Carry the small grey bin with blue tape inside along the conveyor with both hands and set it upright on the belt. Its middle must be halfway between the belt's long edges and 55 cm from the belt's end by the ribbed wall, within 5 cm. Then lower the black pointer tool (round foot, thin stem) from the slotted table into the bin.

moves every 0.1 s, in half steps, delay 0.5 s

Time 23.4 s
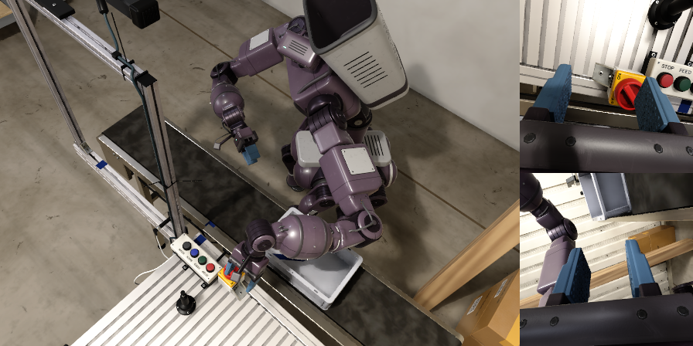C555 R514806474544532416486595528040e480817594 L496798361471588462421500562070e591782397

L448508502
L474506501500500503500
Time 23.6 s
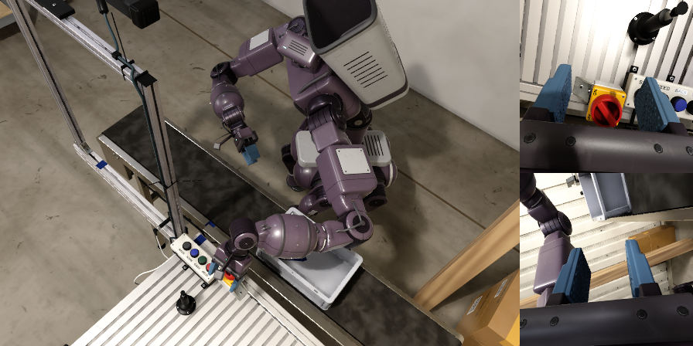C555 R514806474544532416486595528040e480817594 L484800361469586459421500561070e582779395

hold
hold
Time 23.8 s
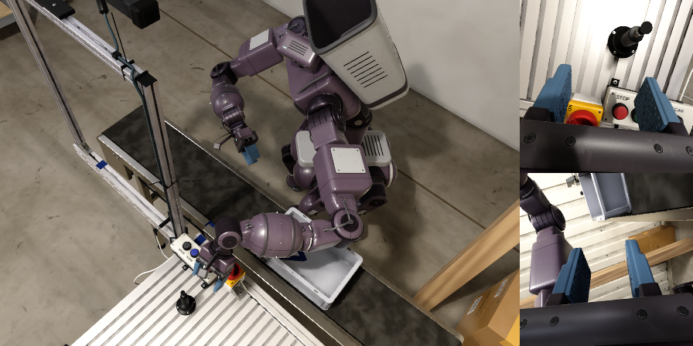C555 R514806474544532416486595528040e480817594 L476801361468584457420500560070e578777394

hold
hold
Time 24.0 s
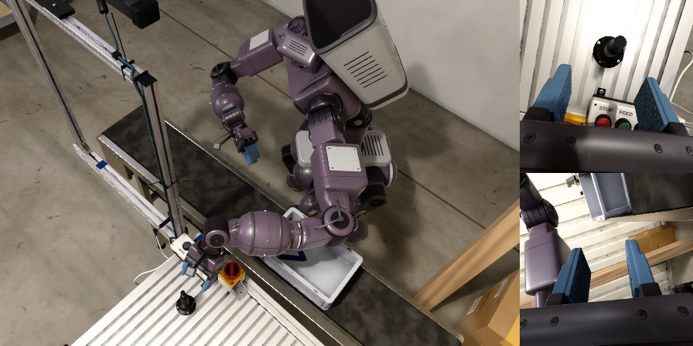C555 R514806474544532416486595528040e480817594 L469802362467583455420501560070e571773394

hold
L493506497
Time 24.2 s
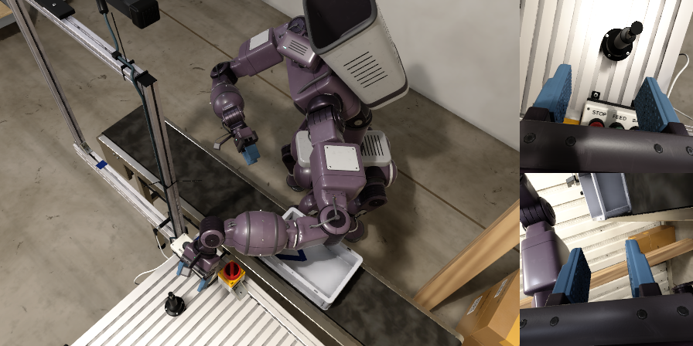C555 R514806474544532416486595528040e480817594 L467803362467583455420500560070e568772394

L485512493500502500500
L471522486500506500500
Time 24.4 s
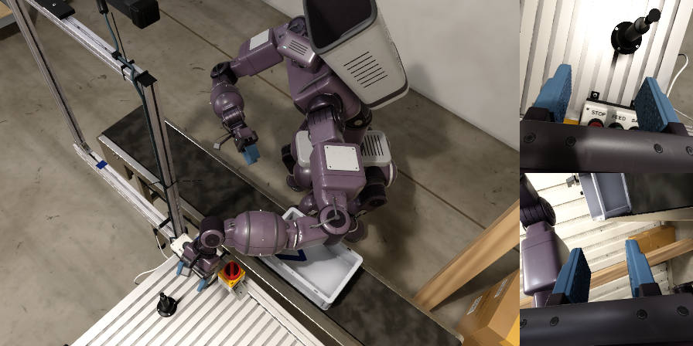C555 R514806474544532416486595528040e480817595 L467802362466583455420500560070e568772394

L459532480500510500500
L449538477500514500500
L447540476500514500500
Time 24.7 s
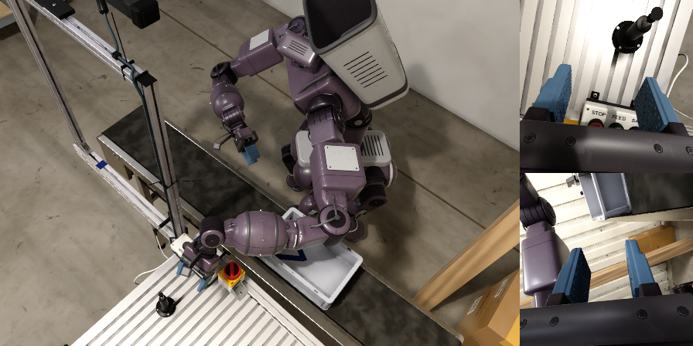C555 R514806474544532416486595528040e480817595 L467803362466583455420500560070e568772394

L449538477500512500500
L456532479501508502500e449492507
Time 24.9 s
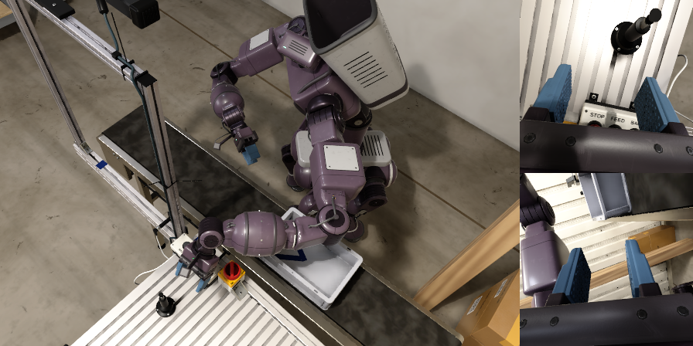C555 R514806474544532416486595528040e480817594 L465804361466583455421500561070e566771394

L463530479e459510507
L471524484500502500500
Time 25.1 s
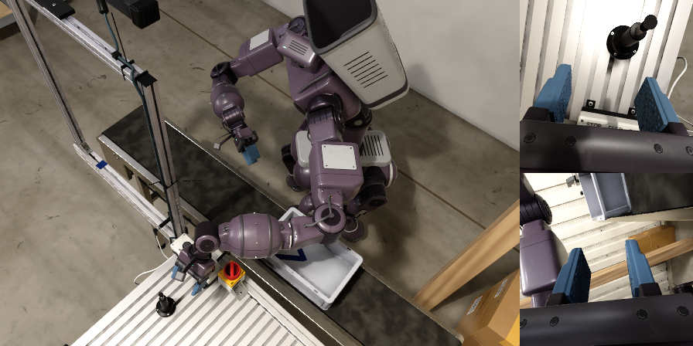C555 R514806474544532416486595528040e480817594 L462807359465583457422500563070e564769394

L476516490
L488510496
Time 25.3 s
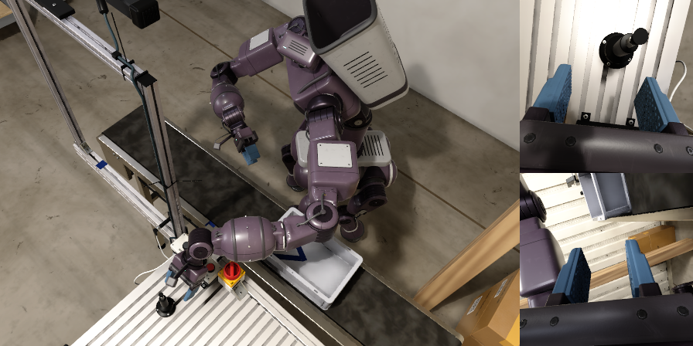C555 R514806474544532416486595528040e480817594 L455812356463583459426500567070e555766395

hold
hold
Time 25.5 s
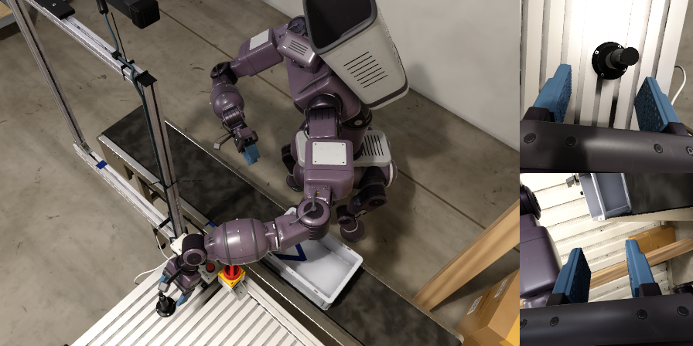C555 R514806474544532416486595528040e480817594 L452814354462583460428500569070e553766395

hold
hold
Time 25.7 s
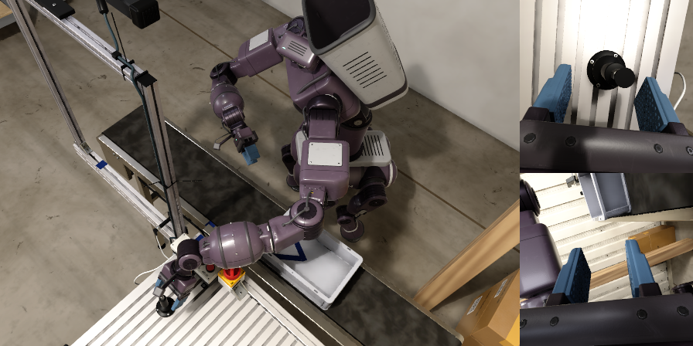C555 R514806474544532416486595528040e480817594 L449817352461583460428500569070e549768396

L498504497
L497506495
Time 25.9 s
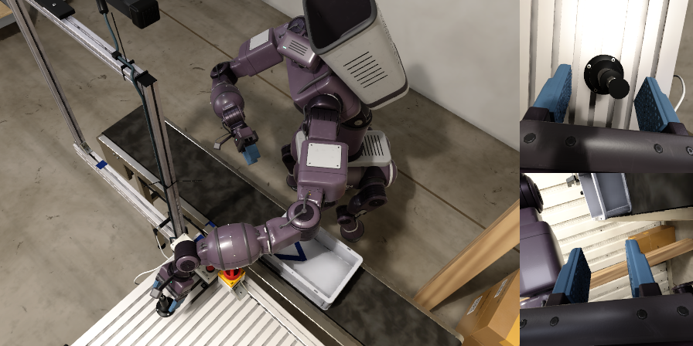C555 R514806474544532416486595528040e480817594 L447818352461583460428500570070e547771396

L494508492
L493512490500500500460
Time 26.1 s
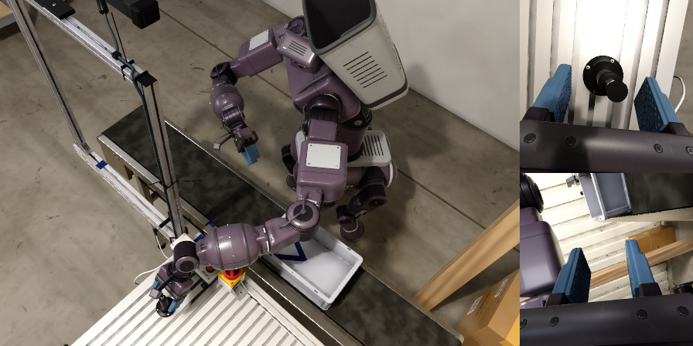C555 R514806474544532416486595528040e480817594 L447818352461583460428500570070e547771396

L493512490500500500460
L493510493500500500460
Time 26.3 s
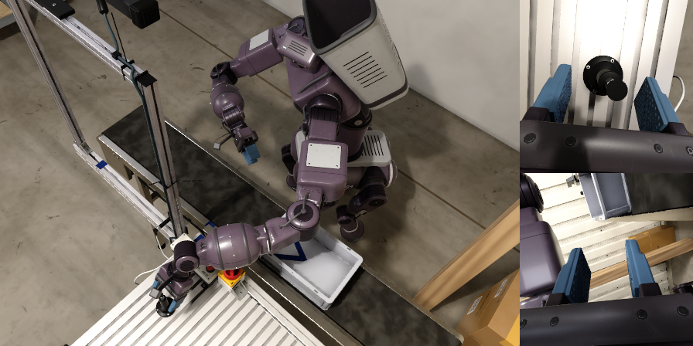C555 R514806474544532416486595528040e480817594 L447818352461583460428500570070e547771396

L495506493
L497504495500500500460
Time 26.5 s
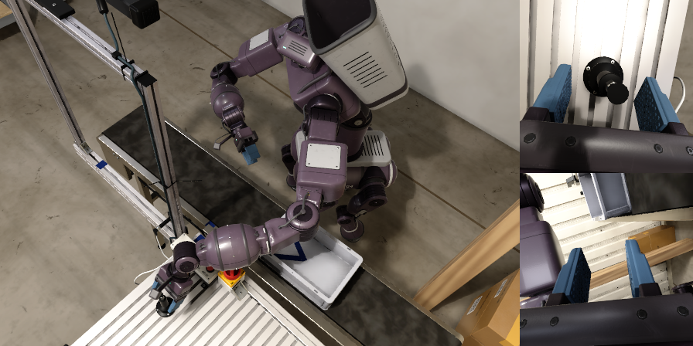C555 R514806474544532416486595528040e480817594 L447818351461583460428500570070e547772397

L499502498500500500460
hold
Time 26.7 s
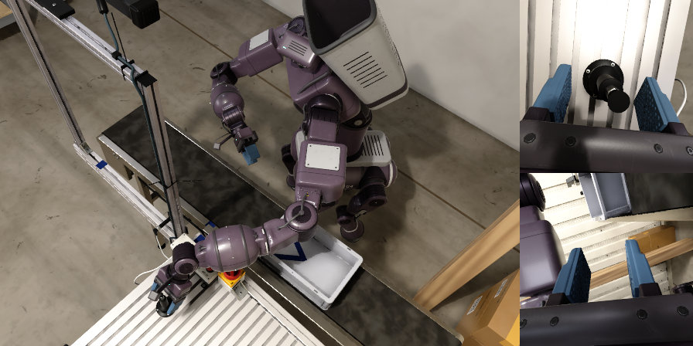C555 R514806474544532416486595528040e480817594 L446820350461583460428500570070e546773397

hold
hold
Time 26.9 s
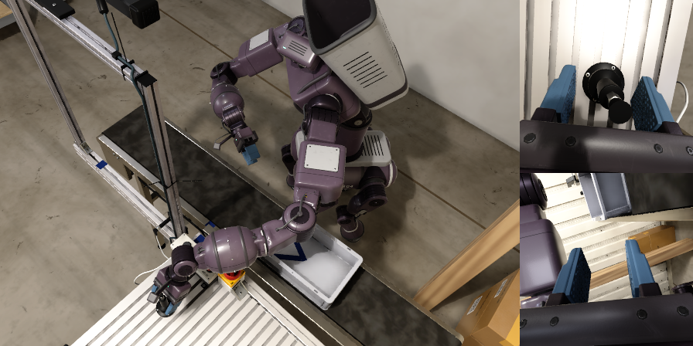C555 R514806474544532416486595528040e480817594 L445821350461583460428500570054e545775397

hold
hold
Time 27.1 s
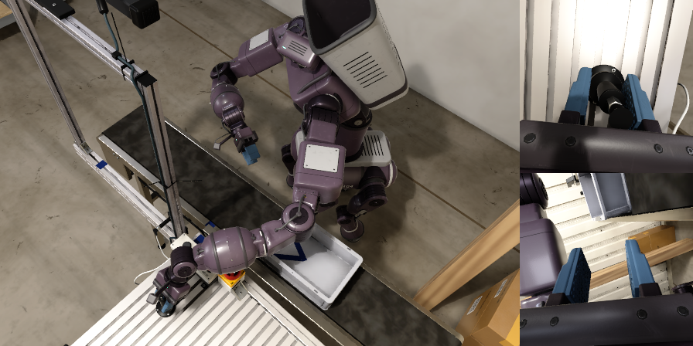C555 R514806474544532416486595528040e480817594 L445821349461583460428500570030e544776397

L499496498
L500490500
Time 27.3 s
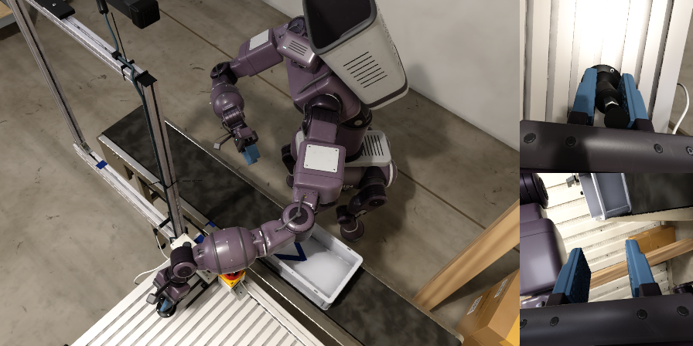C555 R514806474544532416486595528040e480817594 L445821349461583460428500570022e544776397

L500476500
L501458502
L506432505
L511414512
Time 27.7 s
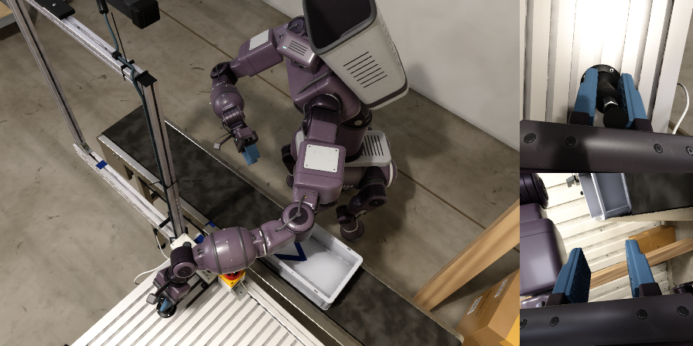C555 R514806474544532416486595528040e480817594 L445821349461583460428500570021e544776397

L515408514
L515418514
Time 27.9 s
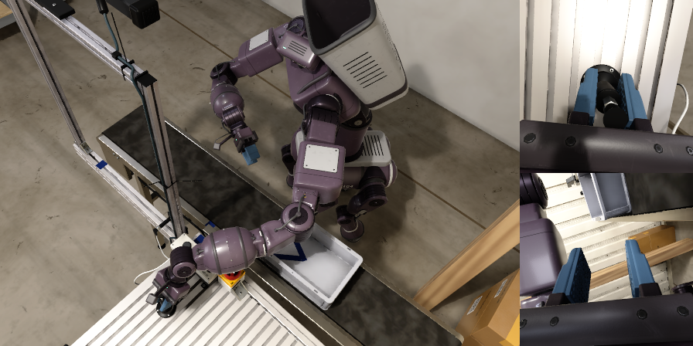C555 R514806474544532416486595528040e480817594 L445820349462583460428500569021e544775397

L512442511
L506460508
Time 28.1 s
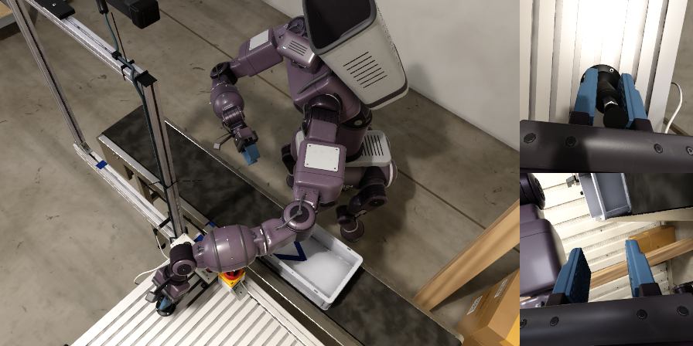C555 R514806474544532416486595528040e480817594 L445814349461583460428500569021e545771397

L503480505
hold
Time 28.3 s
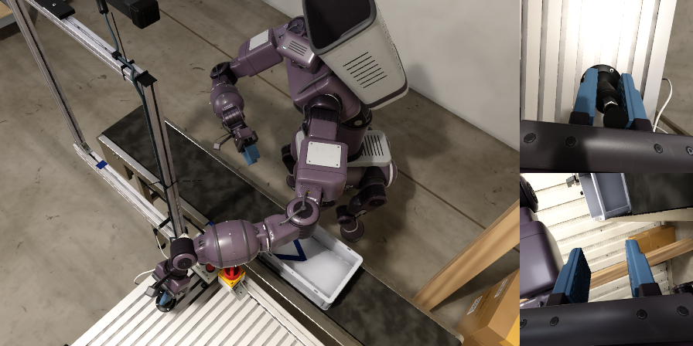C555 R514806474544532416486595528040e480817594 L446806350461583460428500569021e546767397

hold
hold
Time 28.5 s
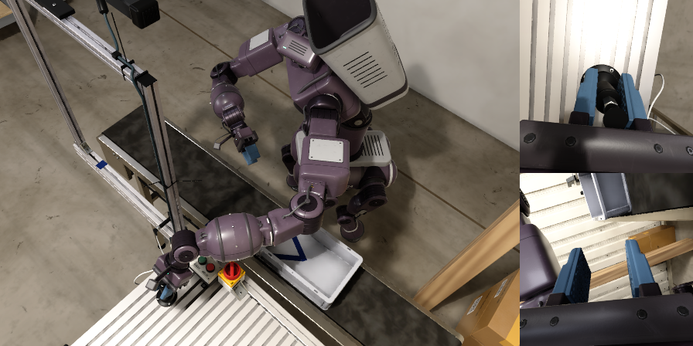C555 R514806474544532416486595528040e480817594 L448799352461583460428500569021e548760397

Re500500500 L511496505e515514494
Re500500500 L523494508500502500500e529528492
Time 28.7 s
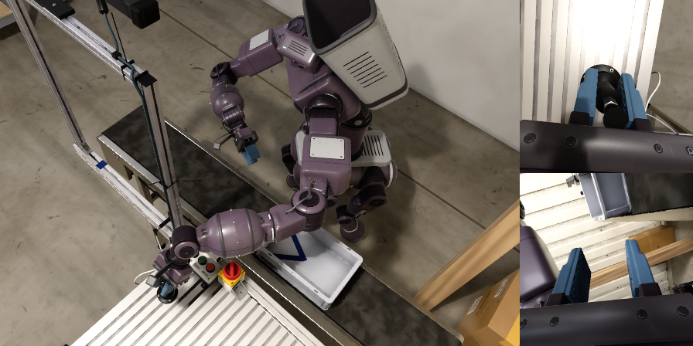C555 R514806474544531416486595528040e480817594 L448795353461583460428500570021e549755397

L537492511
L548486515500502500500
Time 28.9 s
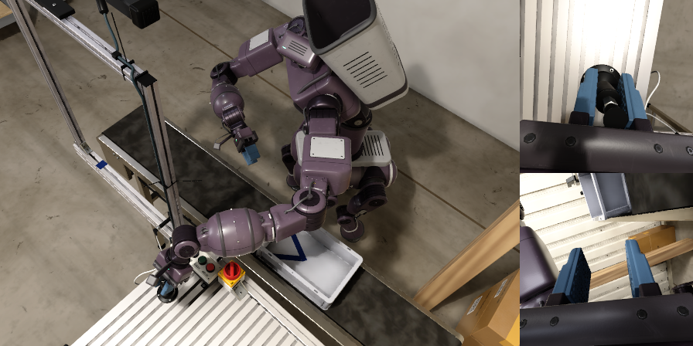C555 R514806474544532416486595528040e480817594 L449795353462583460428500569021e549755397

L558484520500502500500
R500500500 L572482525500504500500
